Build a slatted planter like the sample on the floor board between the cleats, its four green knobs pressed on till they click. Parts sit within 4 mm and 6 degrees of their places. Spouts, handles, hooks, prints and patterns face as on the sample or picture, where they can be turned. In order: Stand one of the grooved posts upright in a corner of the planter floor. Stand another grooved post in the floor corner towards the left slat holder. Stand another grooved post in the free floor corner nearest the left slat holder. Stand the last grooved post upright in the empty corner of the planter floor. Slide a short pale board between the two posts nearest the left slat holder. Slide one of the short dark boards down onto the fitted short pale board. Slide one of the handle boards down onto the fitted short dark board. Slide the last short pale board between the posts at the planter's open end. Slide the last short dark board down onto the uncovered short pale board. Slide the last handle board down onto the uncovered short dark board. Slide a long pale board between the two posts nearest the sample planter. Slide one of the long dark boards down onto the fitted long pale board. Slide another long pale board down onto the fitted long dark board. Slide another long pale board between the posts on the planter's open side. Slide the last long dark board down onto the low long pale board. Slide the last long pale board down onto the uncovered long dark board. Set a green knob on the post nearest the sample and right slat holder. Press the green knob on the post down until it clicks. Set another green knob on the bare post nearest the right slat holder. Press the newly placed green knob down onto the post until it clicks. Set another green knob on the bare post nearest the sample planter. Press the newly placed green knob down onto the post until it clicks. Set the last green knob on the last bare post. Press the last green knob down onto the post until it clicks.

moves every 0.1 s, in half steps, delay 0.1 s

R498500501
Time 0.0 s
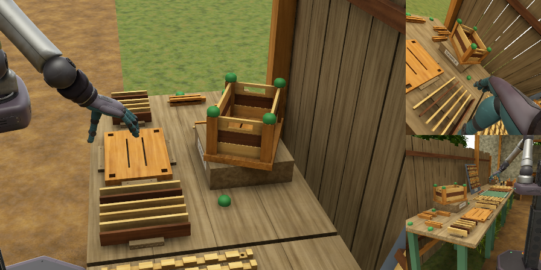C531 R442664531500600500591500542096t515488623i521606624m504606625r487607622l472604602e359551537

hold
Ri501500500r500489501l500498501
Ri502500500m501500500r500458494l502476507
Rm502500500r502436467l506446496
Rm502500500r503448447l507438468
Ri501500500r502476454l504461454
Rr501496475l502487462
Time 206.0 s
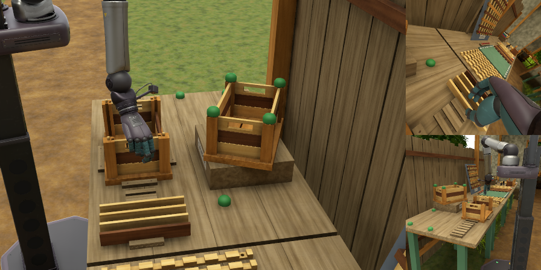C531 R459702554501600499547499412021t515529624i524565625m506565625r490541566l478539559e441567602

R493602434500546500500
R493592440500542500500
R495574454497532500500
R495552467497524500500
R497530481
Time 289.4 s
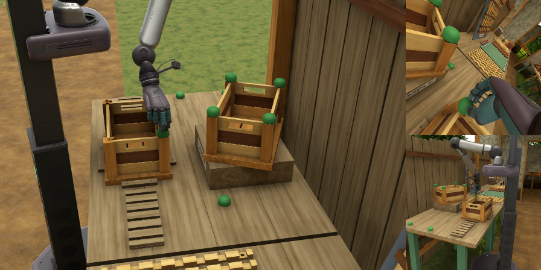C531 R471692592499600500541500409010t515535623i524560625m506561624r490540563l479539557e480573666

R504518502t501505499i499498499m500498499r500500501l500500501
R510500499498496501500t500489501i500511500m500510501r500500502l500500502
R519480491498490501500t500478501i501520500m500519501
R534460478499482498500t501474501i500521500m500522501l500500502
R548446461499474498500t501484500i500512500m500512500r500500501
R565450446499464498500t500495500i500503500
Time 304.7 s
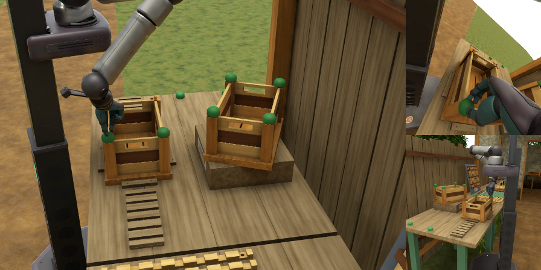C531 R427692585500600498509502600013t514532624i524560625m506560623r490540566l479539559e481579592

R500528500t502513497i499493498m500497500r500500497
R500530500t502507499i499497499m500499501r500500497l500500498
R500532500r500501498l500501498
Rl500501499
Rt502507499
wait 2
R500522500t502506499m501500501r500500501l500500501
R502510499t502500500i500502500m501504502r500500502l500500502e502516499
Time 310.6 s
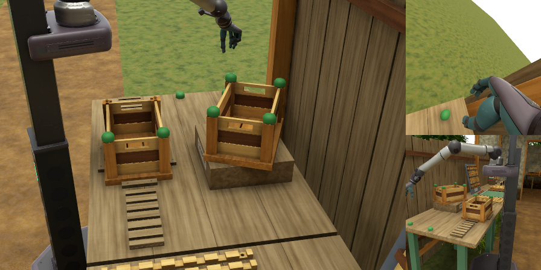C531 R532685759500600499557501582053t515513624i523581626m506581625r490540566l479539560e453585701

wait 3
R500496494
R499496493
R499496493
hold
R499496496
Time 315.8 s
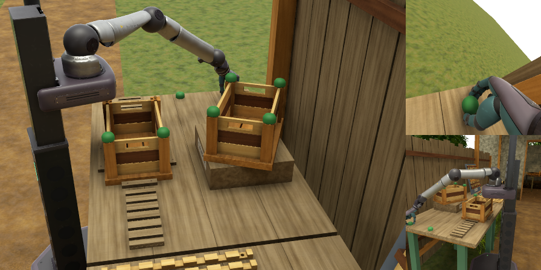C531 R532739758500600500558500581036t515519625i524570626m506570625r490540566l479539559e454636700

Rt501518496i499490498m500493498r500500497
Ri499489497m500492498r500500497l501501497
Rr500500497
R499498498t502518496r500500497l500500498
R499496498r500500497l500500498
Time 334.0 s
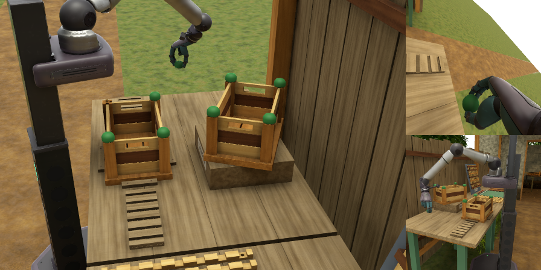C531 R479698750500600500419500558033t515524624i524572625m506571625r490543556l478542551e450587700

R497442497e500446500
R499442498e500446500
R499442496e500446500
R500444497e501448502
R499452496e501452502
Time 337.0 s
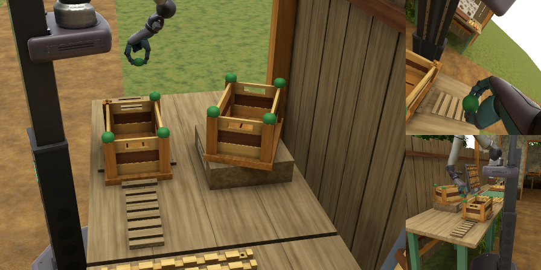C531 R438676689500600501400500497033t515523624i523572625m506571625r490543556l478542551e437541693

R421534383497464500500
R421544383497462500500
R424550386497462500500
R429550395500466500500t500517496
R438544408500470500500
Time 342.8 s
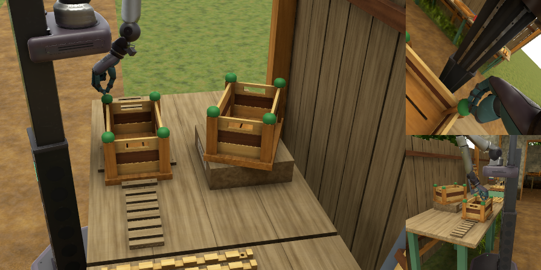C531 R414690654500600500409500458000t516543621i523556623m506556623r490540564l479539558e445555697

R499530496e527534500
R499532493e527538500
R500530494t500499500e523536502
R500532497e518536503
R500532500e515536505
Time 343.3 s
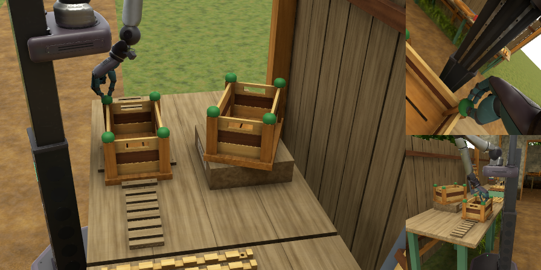C531 R414692653500600501409500459013t515532624i524561625m506559624r490540566l479539560e449558696

Re511534506
Rt501506499i499497499m500500501r500500499l500500499
Rt501513497i499494498m500497499r500500497l501500497
Rt502519494i499491497m500494498
Rt502520494i499493498
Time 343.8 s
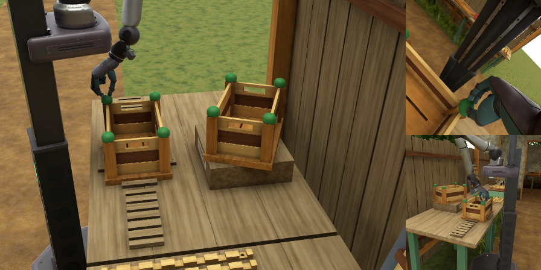C531 R413692653501600501409501459012t515532623i523558624m506559623r490540564l479539557e449558696

R501522502t502515496i499496499m500496499
R504512502t501506499i500501500m500500501r500500502l500500502
R505490503t500499501i500504501m500503502
R509464508t500492501i500510501m500509502
R512436514t500477500i500522500m500522501r500500501l500500501
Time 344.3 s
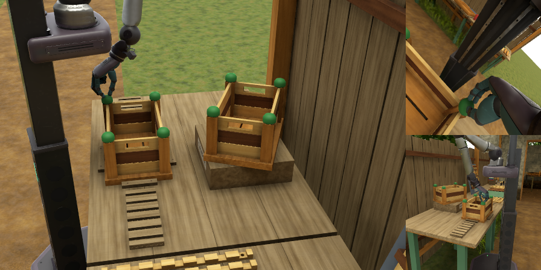C531 R414691654500600501409501458016t515532624i523562625m506563625r490540565l479539559e447556696

R514416517t500471500i500526500m500526500
R518412521t500479500i500521500m500521500
R521418524
R520428523
R517440520
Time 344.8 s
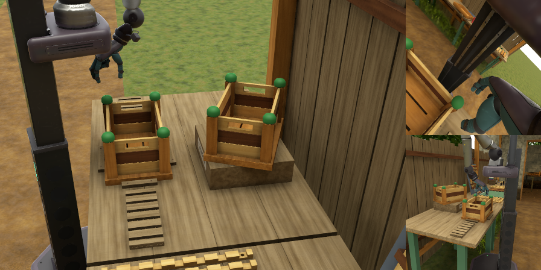C531 R418674659500600501409500458070t515504624i524589626m506589625r490540566l479539559e432538692

R513458512
R509472508
hold
hold
hold
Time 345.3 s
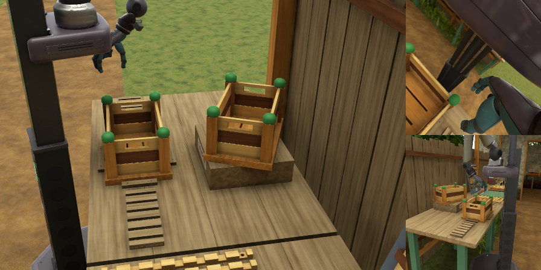C531 R420668661500600501409500458070t515504625i524589626m506590625r490540566l479539559e427532689

hold
hold
hold
hold
hold
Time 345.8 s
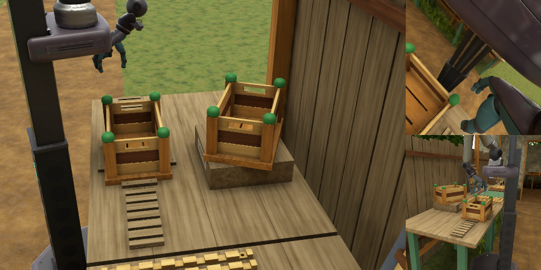C531 R420668661500600501409500458070t515504625i524589626m506590625r490540566l479539559e427532689

hold
hold
hold
hold
hold
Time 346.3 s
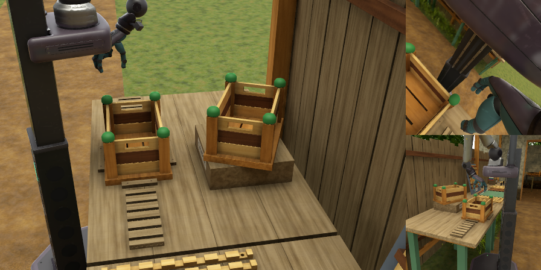C531 R420668661500600501409500458070t515504625i524589626m506590625r490540566l479539559e427532689

done
